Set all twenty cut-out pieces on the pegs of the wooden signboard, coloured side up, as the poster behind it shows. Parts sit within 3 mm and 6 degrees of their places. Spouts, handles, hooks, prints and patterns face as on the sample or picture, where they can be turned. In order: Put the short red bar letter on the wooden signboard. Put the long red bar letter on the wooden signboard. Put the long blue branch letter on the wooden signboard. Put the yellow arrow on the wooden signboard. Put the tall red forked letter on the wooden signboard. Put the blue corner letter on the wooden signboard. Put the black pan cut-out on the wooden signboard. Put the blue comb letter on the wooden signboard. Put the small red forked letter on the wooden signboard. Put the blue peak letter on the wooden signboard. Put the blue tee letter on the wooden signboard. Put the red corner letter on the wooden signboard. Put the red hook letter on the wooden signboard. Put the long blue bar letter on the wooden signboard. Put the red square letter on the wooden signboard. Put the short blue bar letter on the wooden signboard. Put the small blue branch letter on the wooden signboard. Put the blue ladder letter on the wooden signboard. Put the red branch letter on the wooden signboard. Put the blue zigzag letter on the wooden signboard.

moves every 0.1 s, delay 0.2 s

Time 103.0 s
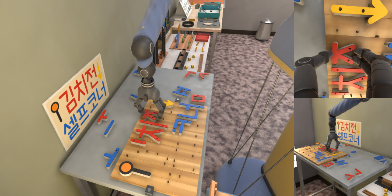C538 R498668435502600501595498469061t500458676i515541678m485541678e527537527

Rt500503500i500498500m500498500
Rt500499500i500501500m500501500
Rt500498500i500502500m500502500
Rt500497500i500503500m500503500
Rt500496500i500504500m500504500
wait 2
R501497499
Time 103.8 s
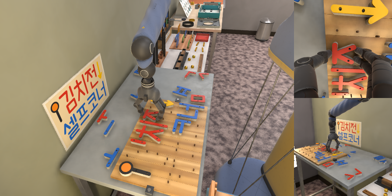C538 R498669435502600501595499469068t500454676i515545678m485545678e527537527

R501491499t500499500e500494501
R500485501500499500500e500490502
R497482508500498500500e503487509
R493484518500497500500
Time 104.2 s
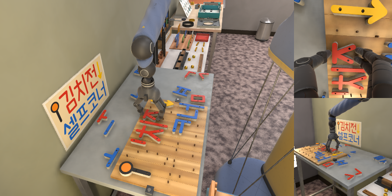C538 R498665435502600501595499470071t500453676i515546678m485546678e527534528

R487487532500494500500
R482491544500491499500
R479495552500490499500
R478498555500489500500e516493528
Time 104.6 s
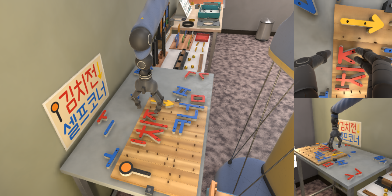C538 R491660448502600501598498479071t500453676i515546678m485546678e531529537

R477499555500489500500e517491526
R478500552499490500500e514494522
R482504546500491500500
R485507537500493501500
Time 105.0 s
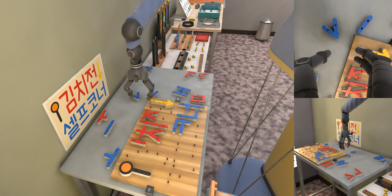C538 R480660472503600500600497495071t500453676i515546678m485546678e538525549

R490507523501495501500
R496505512
R499502503
R501500500500500500500
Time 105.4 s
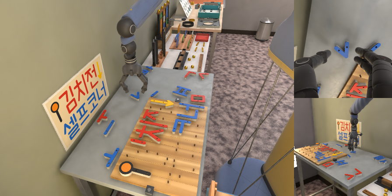C538 R475663484503600500600497503071t500453676i515546678m485546678e540526552

hold
R501498499
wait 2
R501498498
hold
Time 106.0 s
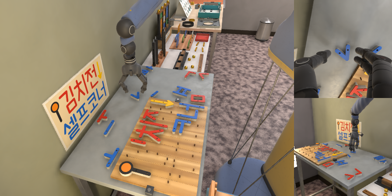C538 R475664484503600500600497503071t500453676i515546678m485546678e540526553

R500498498
hold
hold
R501499499t500501500i500499500m500499500
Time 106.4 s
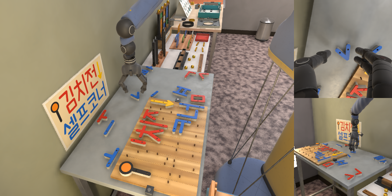C538 R475664484503600500600497503071t500453676i515546678m485546678e540526552

R501504499t500502500
R501510499500499501500t500506500i500495500m500496500
R501513499t500501500i500499500m500499500
R501513500500499500500t500506499i500494499m500494499
R501510500t500501500i500499500m500498500
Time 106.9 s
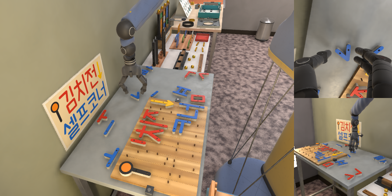C538 R475668484502600500600498504065t500456676i515543678m485544678e540529552

R501507499t500504500i500497500m500498500
Rt500498501i500501501m500501501
Ri500501500
hold
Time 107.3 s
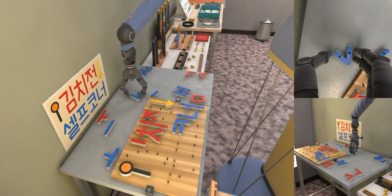C538 R475672484503600500600497504060t500459676i515541678m485541677e539531551

Rt500499500
R501499499t500505500i500496500m500496500
Rt500512500i500488500m500488500
Rt500512500i500488500m500488500
Rt500502500i500499500m500499500
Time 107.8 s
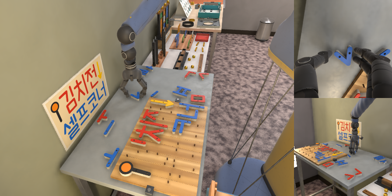C538 R475672484502600500600498504058t500459677i515540678m485540678e539531551

Rt500505498i500498499m500498499
Rt500511496i500493498m500493498
R501497499t500514496i500490498m500490498
R501489499i500490498m500490498
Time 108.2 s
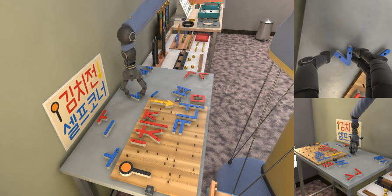C538 R475672484502600500600498504050t500464677i515536678m485537678e539531551

R501480497500501500500t500514496i500488497m500488497e499490500
R503475490500505500500e499487499
R506473480501509500500t500514497
R510478466501516500500
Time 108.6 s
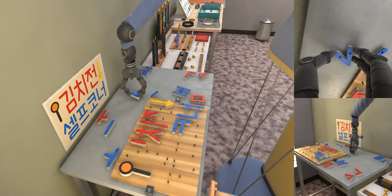C538 R475667483502600500600498503048t500465676i515536678m485536678e539527552

R513485452500523500500
R516493443500528500500
R517497439500530499500e484514473
R517499438500530499500e482515468
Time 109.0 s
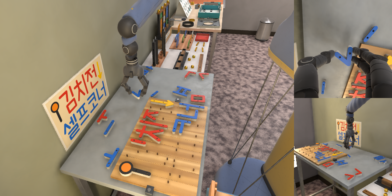C538 R480659467502600499597498474048t500465676i515535678m485536678e536528545

R518499438500531500500e483518467
R518499438500531500500e484518466
R517499438499531500500e484518463
R517499438499531500500e482503458
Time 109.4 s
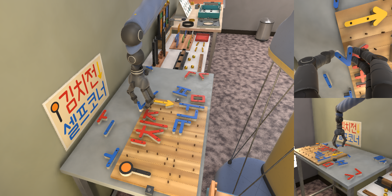C538 R488659440502600499575498433048t500465676i515535678m485536678e528534530

R518499438500530500500e482499454
R518498437500530500500e485508454
R518499438499531500500e486502452
R517499438499531500500e487499449
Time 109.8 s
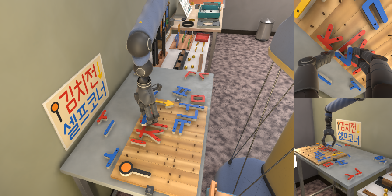C538 R497659413501600498537498407048t500465676i515535678m485536678e521537510

R517498438500531500500e489503446
R517499438500531500500e491500444
R517499439499530501500e494502446
R517499439499530501500e497506445
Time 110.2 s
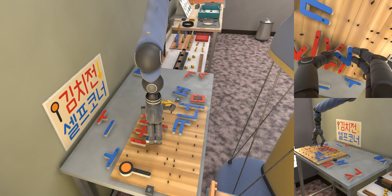C538 R505659386500600498490498401048t500465676i515535678m485536678e517536485

R517502441500529500500e499501442
R515504448500526500500e501503448
R512507458499521501500
R508507473499514501500
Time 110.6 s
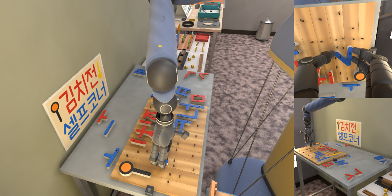C538 R513660358499600498444498417048t500465676i515535678m485536678e517537460

R505506486499507500500
R503503494499503500500
hold
hold
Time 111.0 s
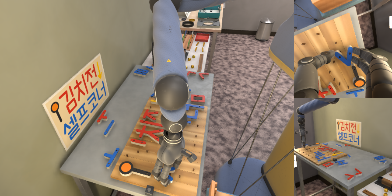C538 R516663350498600498433497426048t500465676i515535678m485536678e519541454

hold
hold
hold
R501500501
R501500501501500500500
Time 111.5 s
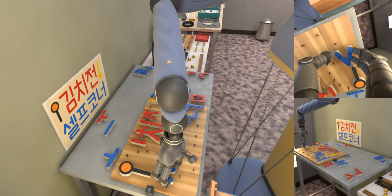C538 R516663350498600497433497426048t500465676i515535678m485536678e519541454

hold
hold
hold
R501501499500501501500
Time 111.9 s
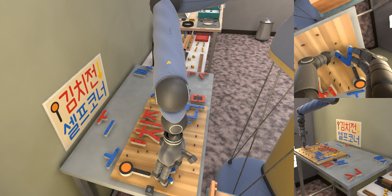C538 R516663350498600498433497426048t500465676i515535678m485536678e519542454

R501503499
R501503500
R501503500
R501504499
R501505499
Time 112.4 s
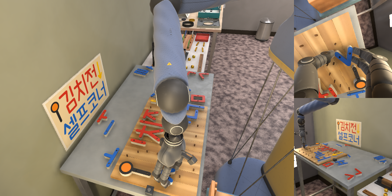C538 R516665350497600498432497427048t500465676i515535678m485536678e519543453

R501505500
R501504500
R501503499
R501502499
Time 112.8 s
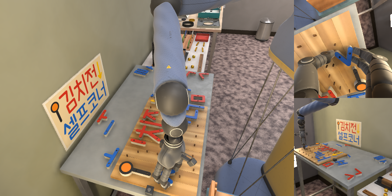C538 R516668350497600498432497426048t500465677i515535678m485536678e519544453

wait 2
R501500500t500510498i500492499m500492499
Rt500503500i500498500m500498500
Rt500499500i500501500m500501500
Rt500498500i500502500m500502500
Rt500497500i500503500m500503500
Rt500497500
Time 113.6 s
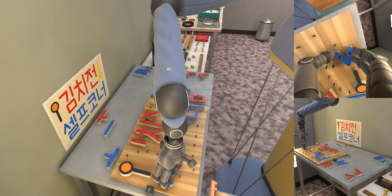C538 R516668350497600498432497427053t500463676i515538678m485538678e519545453

Rt500497500
Rt500496500i500500499
R501499500
R501493500
R501487499i500500501
R501484499t500499500
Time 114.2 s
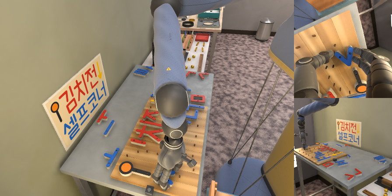C538 R516667350497600498432497427057t500459676i515539677m485540678e519544453

R501485499e499491503
R501491500e499492502
R501497500500500500500i500501500
hold
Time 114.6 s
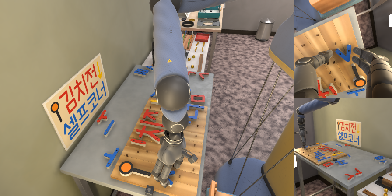C538 R516662350497600498432496427058t500459676i515539678m485540678e519540454

hold
R493497503500499500500t500495500i500505500m500505500
R483494507500498500500t500487500i500514500m500514500
R470493514500496500500t500479500i500521500m500521500
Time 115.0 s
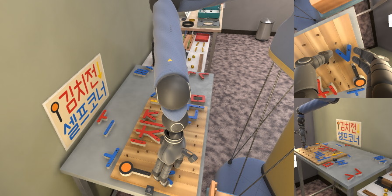C538 R514661351497600498433497426064t500456676i515542678m485542678e518540454

R460495519500495500500t500480500i500520500m500520500
R453497523500494499500e498491511
R448498525500493500500
R446497525500493500500
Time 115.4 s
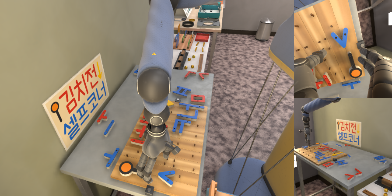C538 R498660358499600498438497421105t500435677i515563678m485563679e517536460

R448498525501494500500
R448500525501494500500e501494497
R450502523500494501500
R456504520500494501500
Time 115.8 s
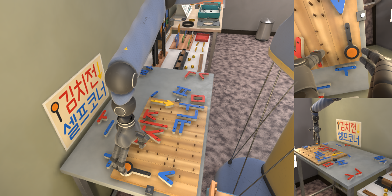C538 R473660369500600498447498415108t500434676i515564678m485564678e517533461

R465507516501495501500
R478507511501497501500
R489506506
R496503502
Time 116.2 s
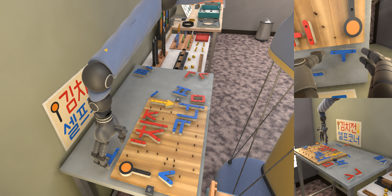C538 R457663376500600499453499412108t500434676i515564678m485564678e517535458

hold
hold
hold
hold
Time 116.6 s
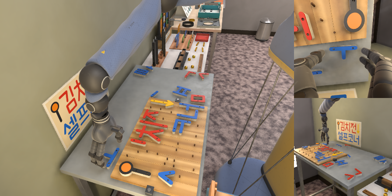C538 R455664376499600499453499412108t500434676i515564678m485564678e518535458

hold
R502499499
R502499498
hold
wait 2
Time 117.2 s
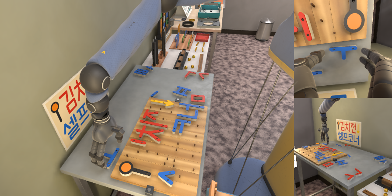C538 R456664376499600499453498412108t500434676i515564678m485564678e518536458

R501504499
R500510500
R501513500
R501513499
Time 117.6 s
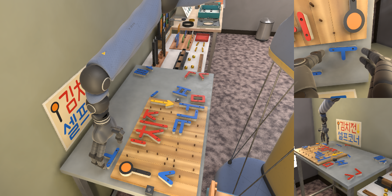C538 R455667376499600499453499412108t500434676i515564678m485564678e518537457

R501511499
R501507499
R501503499
hold
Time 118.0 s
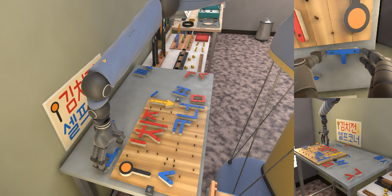C538 R455672376499600499453499412108t500434676i515564678m485564678e518541456

hold
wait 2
Rt500508500i500490500
Ri500489501
Ri500489500
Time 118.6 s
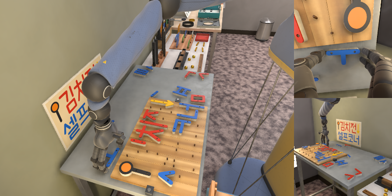C538 R455672376499600499453498412106t500435676i515562678m485564678e518541455

Rt500506500i500489500
Rt500509500
Rt500511500
Rt500513500
Rt500514500
hold
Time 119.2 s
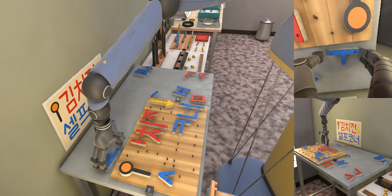C538 R455672376499600499453498412098t500441676i515558679m485564678e518541456

hold
R501489500e499494497
R502480500e498487500
R509474501
